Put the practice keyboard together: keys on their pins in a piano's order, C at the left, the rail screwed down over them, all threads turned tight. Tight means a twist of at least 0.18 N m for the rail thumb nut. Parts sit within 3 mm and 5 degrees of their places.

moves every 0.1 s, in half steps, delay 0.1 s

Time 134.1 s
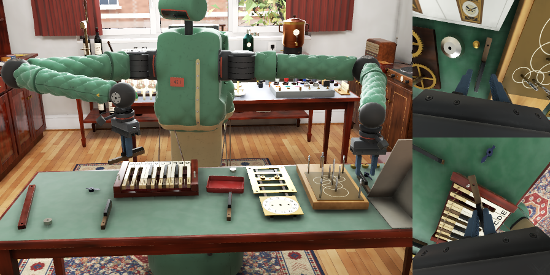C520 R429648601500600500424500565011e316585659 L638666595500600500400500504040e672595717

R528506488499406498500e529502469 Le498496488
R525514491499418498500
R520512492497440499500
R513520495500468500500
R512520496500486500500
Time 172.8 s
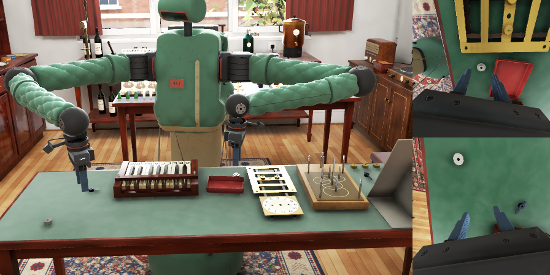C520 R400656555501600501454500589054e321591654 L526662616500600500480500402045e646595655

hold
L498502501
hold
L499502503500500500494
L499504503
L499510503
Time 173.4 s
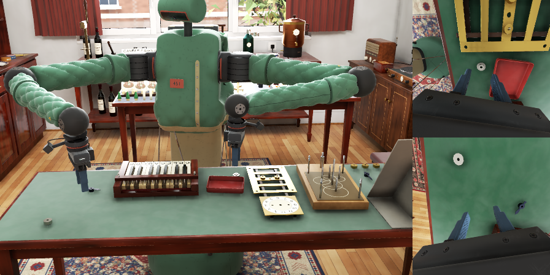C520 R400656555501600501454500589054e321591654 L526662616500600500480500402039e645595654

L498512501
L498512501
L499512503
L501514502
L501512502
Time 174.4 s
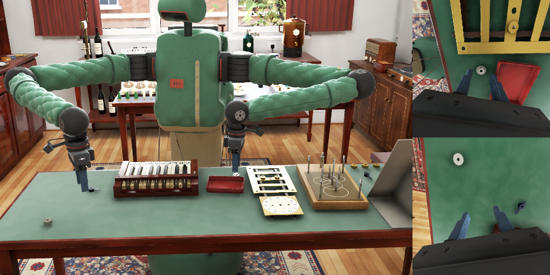C520 R400656555501600501454500589054e321591654 L526668615500600500480500402039e645598654

L501512502
L501512502
L499514503
L499514503e490498489
L499512503
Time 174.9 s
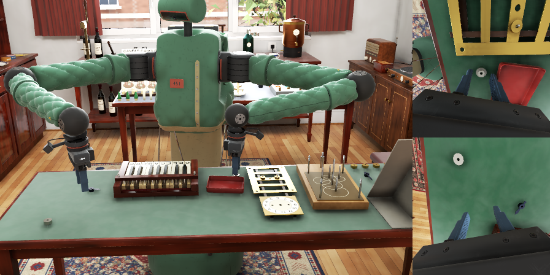C520 R400656555501600501454500589054e321591654 L526672616500600500480500402039e645599654

L498510501
L498512501
L501512502
L501512502
L499512503
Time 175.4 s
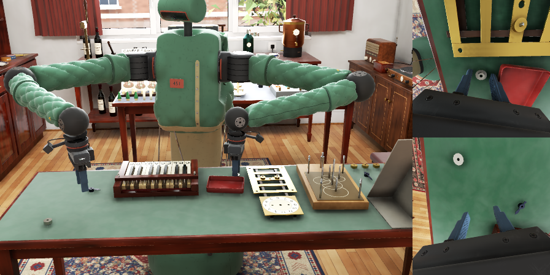C520 R400656555501600501454500589054e321591654 L526675616500600500480500402039e645599653

L499508503
hold
L498500501500500500461
hold
hold
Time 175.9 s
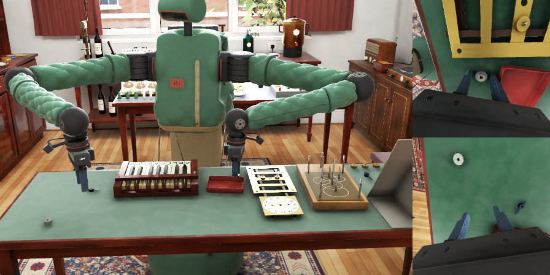C520 R400656555501600501454500589054e321591654 L526676616499600500480500402039e644600653

L501502502
hold
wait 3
L499494503501500502500
L497484504500500504500
L496470502500500509500
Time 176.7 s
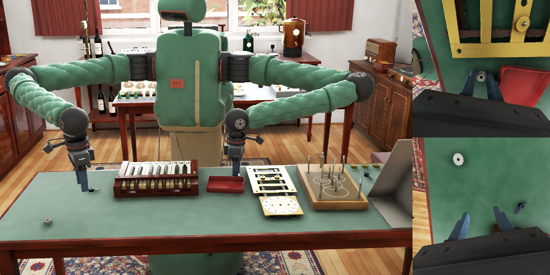C520 R400656555501600501454500589054e321591654 L526675616499600500480500402024e645600654

L495454503501500515500
L494436501503500523500
Re511504490 L492422502503500528500e527480538
R501494502499500498500 L492410502502500530500e530480541
R501482502499500494500e509500491 L490404503501498533500e527482542
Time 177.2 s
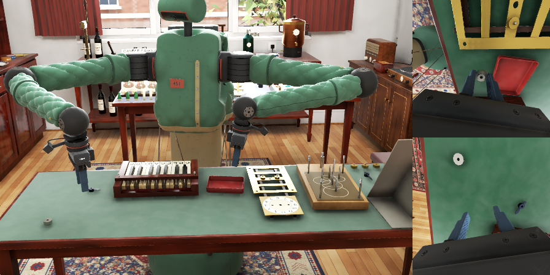C520 R400656555501600501454500589054e321591654 L525661616483599502480498402024e651597662

R501466502498500488500 L490406503503498532500e522482538
R503452501499500480496 L490402503504498534500
R505432502497500472500 L490400503504498534500
R507422501497498468500 L492404502506496533500
R504414500494490467500e484502517 L492402502506496533500
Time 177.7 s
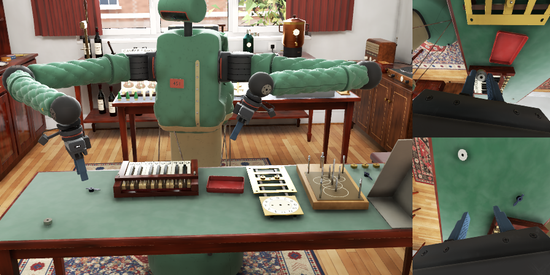C520 R402644555515599499454508588053e317590658 L522635616454589504482496402024e658593674

R507412501491482466500e489500513 L489402501504498534500
R505408502489476465500e490498512 L483400498504498534500
R506412503487474466500 L474408493505498531500
R510406506482474466500 L459414481506498533500
R513408516482476466500 L442426472504498534500e479496455
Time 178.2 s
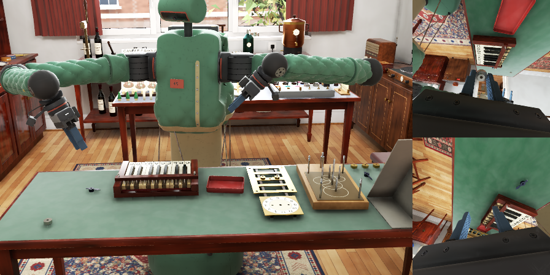C520 R403620555545589496446531578050e312590664 L519608615430571507486496401024e661591680

R518416531480476465500 L428446461504498534500e470502439
R526428545478478466500 L419466457506498533500e462512427
R534442561478478466500 L412482456506498533500e453522419
R540456572478480466500 L411490459504498534500e454530420
R543474579475482466500e489524517 L410494466504498534500e449538425
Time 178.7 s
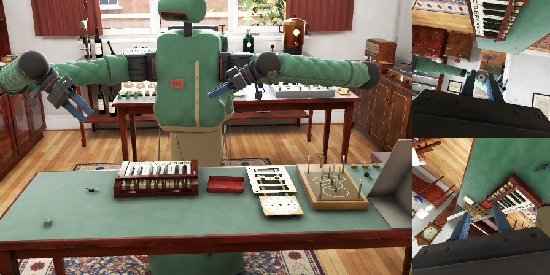C520 R410599564571571493445561557050e306595671 L500595605412546509489498401024e653593666

R546486584473482466500e473546543 L406494472506498533500
R546492584471484466500 L407494481506498533500
R547494581472486467500 L412494487505498531500
R558492576472488467500 L422494493503500528500
R567494569471488466500e498554517 L434496499501500524500
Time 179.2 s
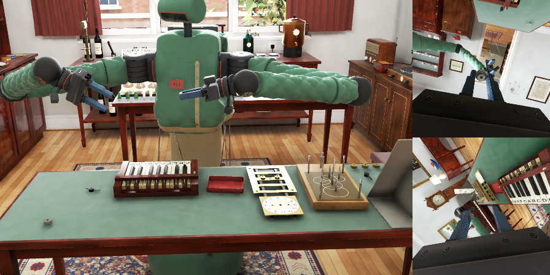C520 R422594584589545491460586530050e298606685 L475592597402517509491500400024e640605649

R574494556471490466500 L449498502501500520500
R580492544472492467500 L460498505501500515500
R578494529478496471500 L475500504501500511500
R573494518486498473500 L486500503
R558496508493500479500e541572463 L495498503499500503500
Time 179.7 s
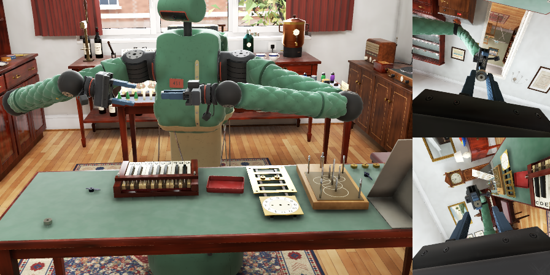C520 R441592597598514490486599504050e300622686 L462591597400501510490500400024e631616640

R547496503497500481500
R530496502500500487500
R520498503
R508500503499500498500
R504502503499500498500
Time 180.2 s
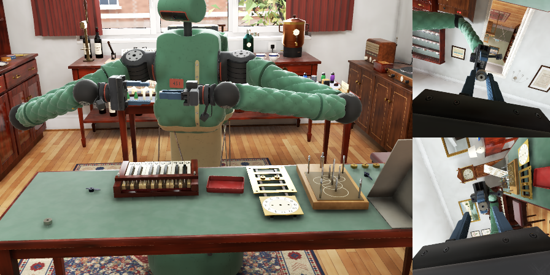C520 R452590598599500490500600501050e307634680 L461591597400500510490500400024e630617640

hold
hold
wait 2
R502500504 L502502504
R504500503
hold
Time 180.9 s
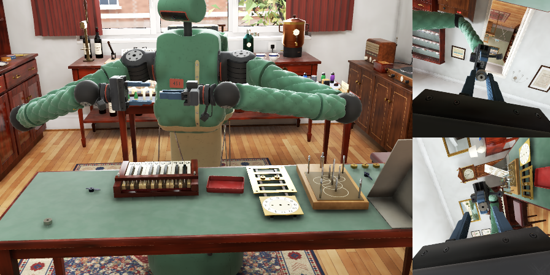C520 R453590598599499490501600501050e308635680 L461591597400500510490500400024e630617640

hold
L501500502
hold
R506502503
R514502502
R523502501
R530500500
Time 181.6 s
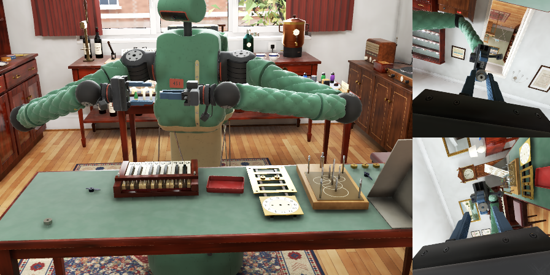C520 R454591598599499490501600500050e308635679 L461591597400500510490500400024e630617640

R534500500e518494470
R534500500
R530502502
R522502502
R513502502
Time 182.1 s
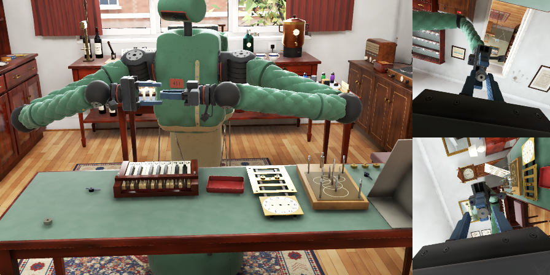C520 R462591597599499490501600500050e312634673 L461591597400500510490500400024e630617640

hold
hold
R499500503500500500460
R499500503500500500460
R499500503498500501460
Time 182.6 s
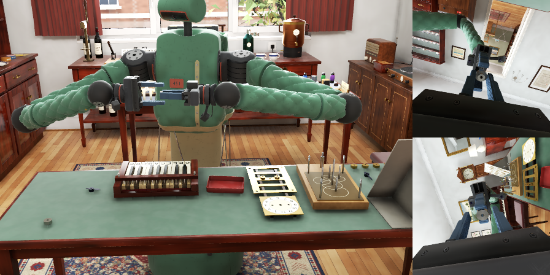C520 R464591597599499490501600501050e313634672 L461591597400500510490500400024e630617640

R501502502498500501460
hold
hold
R499498503
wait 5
R499496503
hold
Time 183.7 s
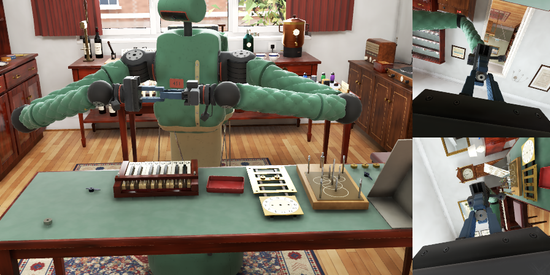C520 R464591597599500490500600500025e313634672 L461591597400500510490500400024e630617640

hold
hold
L499500503500500500500
hold
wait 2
L499500503
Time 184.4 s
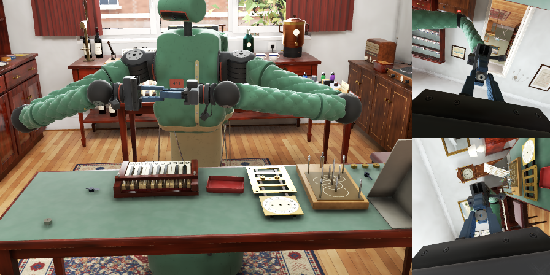C520 R464591597599500490500600500025e313634672 L461590597400499510490500400024e630617640

hold
hold
R501502502
hold
L501502502500500500515
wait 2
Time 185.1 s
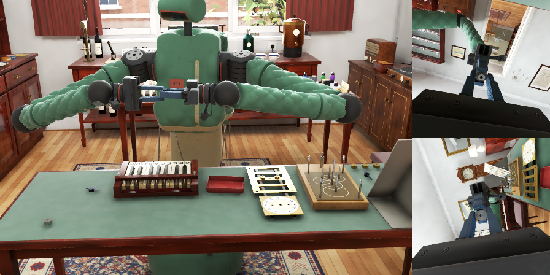C520 R464591597599500490500600500025e313634672 L461590597400499510490500400030e630617640

hold
L504502503
L513506502
L526506502
L540504499
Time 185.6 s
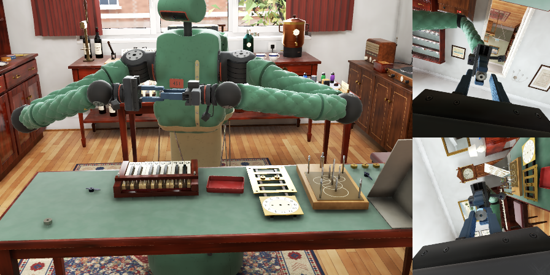C520 R464591597599500490500600500025e313634672 L463591597400499510490500400039e631617641

L548500497499500498500
L548500497
R499502503501500506500 L545504499501500493500
R495506503501500515500 L538508498499500480500
R490506503501500524500 L534508500498500470500
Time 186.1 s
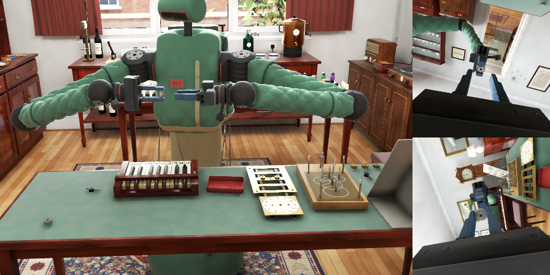C520 R464591597599503490497600501025e312633672 L475592596401504510490500400039e638617648

R487508505502500530500 L532508501496500466500
R487508505504500534500e489418488 L534508500496500466500
R486510503504500534500e492422489 L536508499498500465500
R486508503502500535500e501430484 L538508498498500465500
R486508503502500535500e506440481 L537510497498500465500
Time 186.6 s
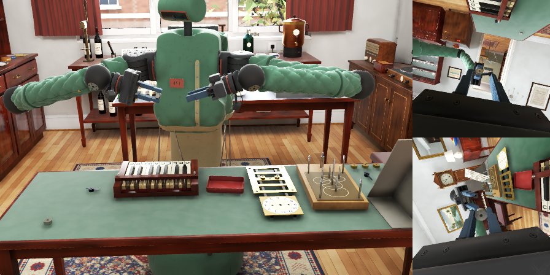C520 R461593598595531491469595504025e308613671 L485594595406534509490500400039e644598652

R486508503502500535500e509442479 L535510498498500465500
R484508504503500532500e512448480 L536508499496500466500
R484508504503500532500e514450479 L537506501496500466500
R482506505502500535500 L538506500497500463500
R482508505502500535500 L536508499498500465500
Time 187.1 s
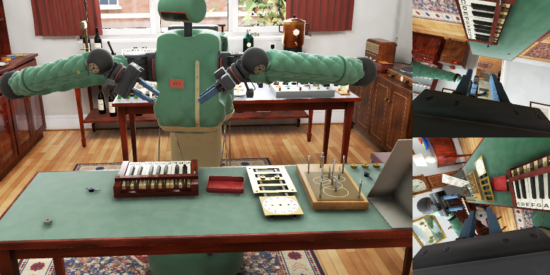C520 R457595598581559492442581506025e309598668 L495596594421561507491500400039e645586654

R481506503502500535500 L538504498496500466500
R482508505503500532500e520452478 L539506497496500466500
R482506505503500532500 L540506499498500465500
R479504504502500535500 L540506499498500465500
R481506503502500535500 L538506500498500465500
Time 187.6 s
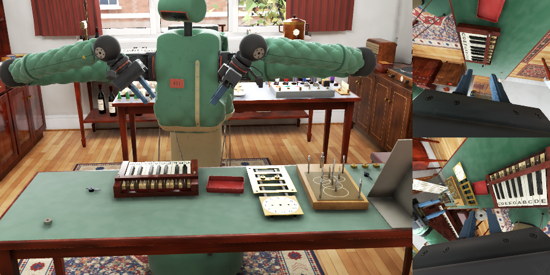C520 R452597598559581494420559508025e313585663 L506597593444583505491500400039e643576654

R482504505502500535500 L538504500498500465500
R480506506504500534500 L540504499498500465500
R480502506503500532500e531454477 L540504499496500466500
R479502504501500533500 L540502499496500466500
R479502504501500533500 L538502500498500465500
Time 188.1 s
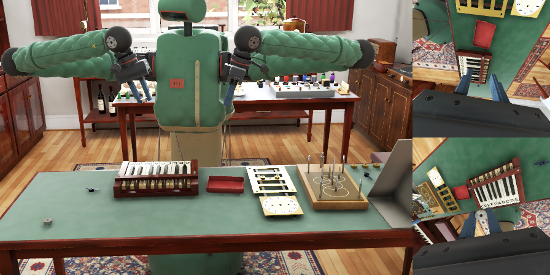C520 R447598599531595497406531510025e320573658 L517599592473596502491500400039e640569652

R479504504504500534500 L539502497498500465500
R479502504503500532500 L533502499498500470500
R482502505501500529500 L525500500497502477500
R487500505502500521500 L514500502497502486500e485484490
L505500502499500494500
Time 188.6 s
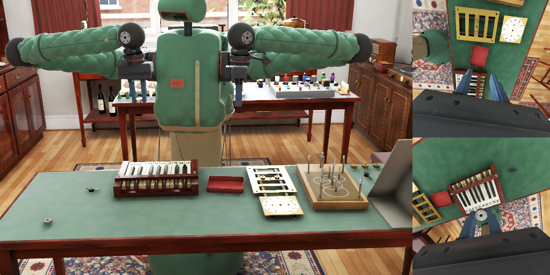C520 R442598599503600500401503510025e327563653 L526599591498600500490500400039e637563650

hold
hold
hold
hold
hold
R497504504 L496500505
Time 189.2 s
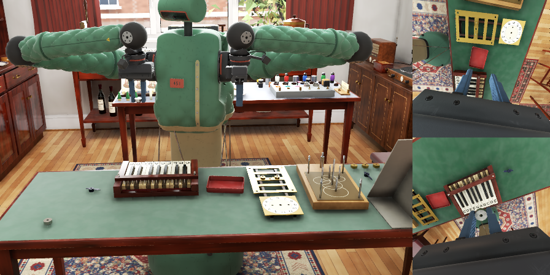C520 R442598599501600501401501511025e328562652 L526599591500600500491500400039e637562650

hold
hold
hold
hold
R509510500500512500500
R521526498500530500500e520498483
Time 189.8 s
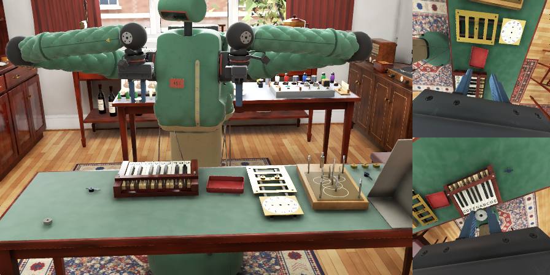C520 R442599600501600501401501511025e328562652 L526599591500600500491500400039e637562650

R542550494500552500500e536500470 L498502501
R562568490500570500500e549510456
R579590488500582500500e566514445
R587598486498584501500
R589600485498586501500
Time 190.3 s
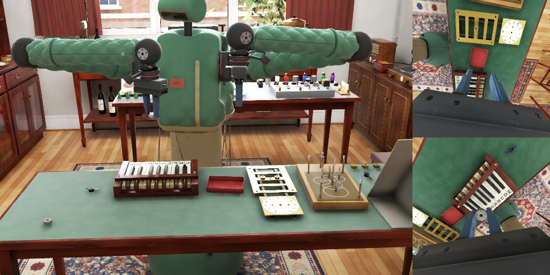C520 R455614597501600501419500559025e338563644 L526599591500600500491500400039e636562650

R587600486500586500500e582528441 L497498504
R586598487499588498500e582530446
R581594487499586498500e582532450
R569584489499578498500e575532458
R552570491500564500500
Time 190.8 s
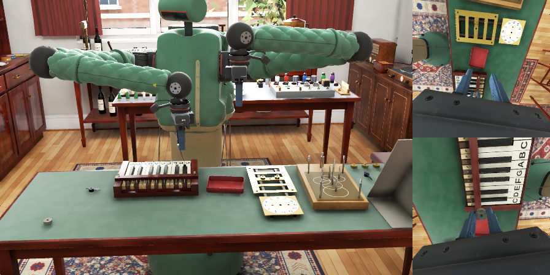C520 R479640592500600501486499599025e359569629 L526599591500600500490500400039e636562650

R536556495500542500500
R523544497499520498500
R510530502499508498500
R501518502
hold
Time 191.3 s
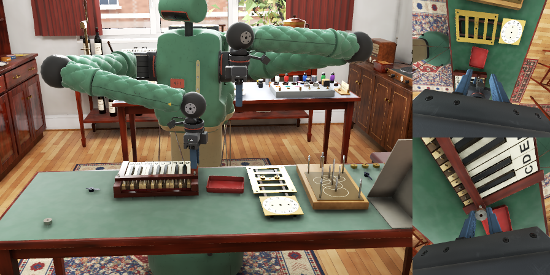C520 R488654590501600501520499598025e369575624 L526599591500600500490500400039e636562650

R499504503
hold
hold
hold
hold
R496498502
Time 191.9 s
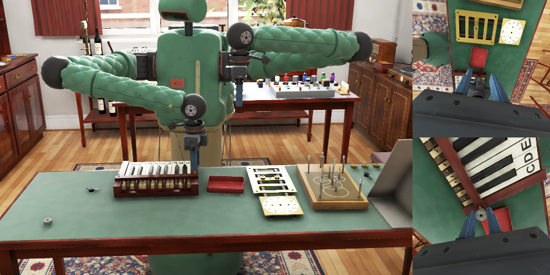C520 R489655590501600500520499598025e369576624 L526599591500600500491500400039e636562650

hold
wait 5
R496502502
R496504500498500501500
R496508500
R498510501
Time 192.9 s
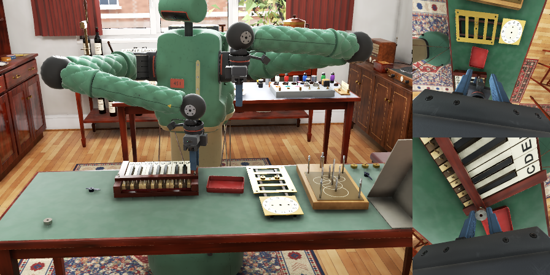C520 R488656590500600500520500598025e369576624 L526599591500600500491500400039e636562650

R498512501
R499512503
R499512503
R499512503e507506496
R498512501e507506496
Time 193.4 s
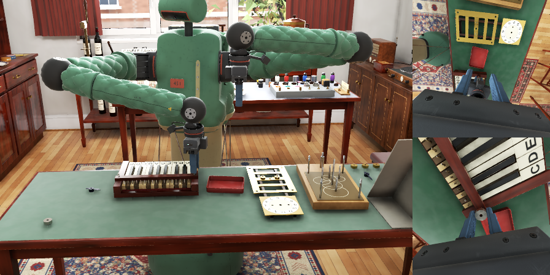C520 R488658590500600500520500598025e369578624 L526599591500600500491500400039e636562650

R498510501e507508496
hold
hold
hold
R497500504500500500510
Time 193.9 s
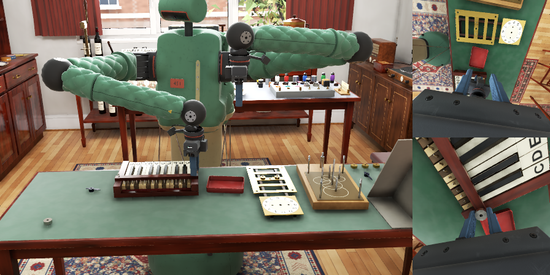C520 R488660590500600500520500598025e369578623 L526599591500600500491500400039e636562650

R497500504500500500506
hold
hold
R498494501
R498484501
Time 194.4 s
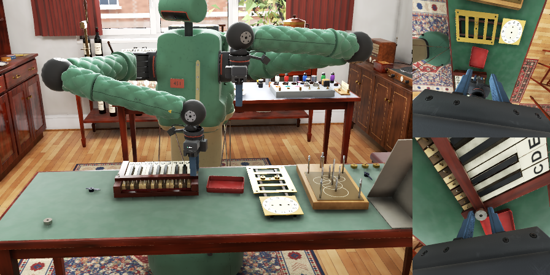C520 R488660590500600500520500598031e369578624 L526599591500600500491500400039e636562650

R492476497500498500524
R480476492500496500500
R460480485500488500500
R441486474500478500500
R420492463500468500500e450504521
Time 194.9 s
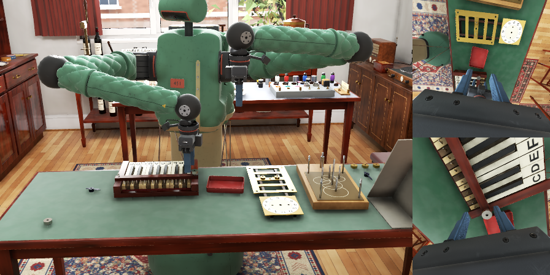C520 R482654587500600500513500599055e365576625 L526599591500600500490500400039e636562650

R401498453500458500500e440510527
R385500445500454500500e435512532
R379504441500454500500e434514534
R378506440500454500500e439516534
R378506440498454501500e448522530
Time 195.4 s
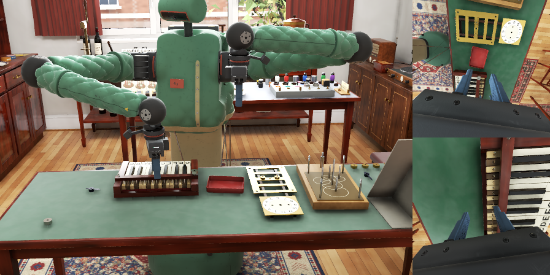C520 R453654573500600500474500596055e347577634 L526599591500600500491500400039e636562650

R378504440498454501500e452520529
R376504441500454500500e457516529
R375504441500454500500e462518527
R374504440498454501500e472518519
R376504441498454501500e477516517
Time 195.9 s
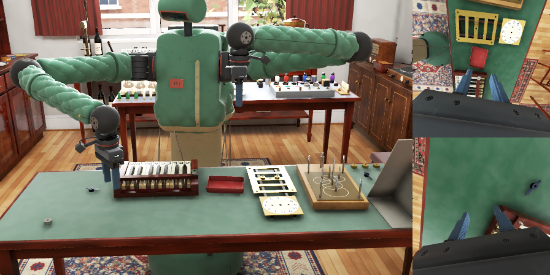C520 R420655556500600501436500577055e332581645 L526599591500600500491500400039e637562650

R375506439498452501500e485518510
R381508440498452501500e489522508
R388514446498454501500e497524499
R401522453500454500500e503522496
R424530463500458500500e511526487
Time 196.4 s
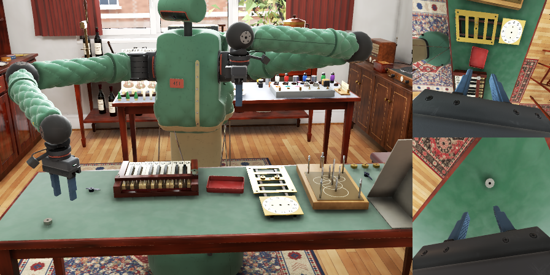C520 R388658540500600500410500543055e325586650 L526599591500600500491500400039e637562650

R446540474498466501500e513524486
R467548484498476501500
R482542491498486501500
R495530498
R499516503
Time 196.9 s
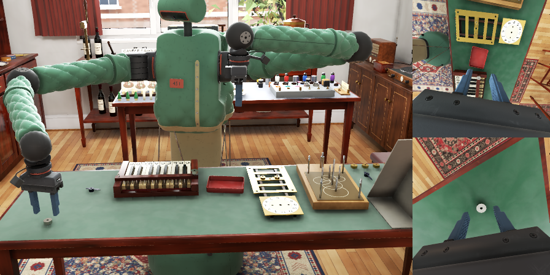C520 R377668535500600500402500520055e326591650 L526599591500600500491500400039e637562650

hold
hold
hold
hold
R500502500
R503502501
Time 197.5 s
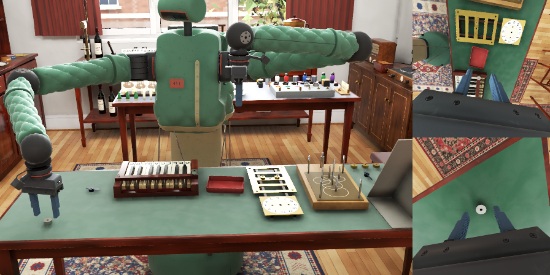C520 R377669535500600500402500520055e325592650 L526599591500600500491500400039e637562650

hold
hold
hold
R499506503500500500481
R501516502
R501524502
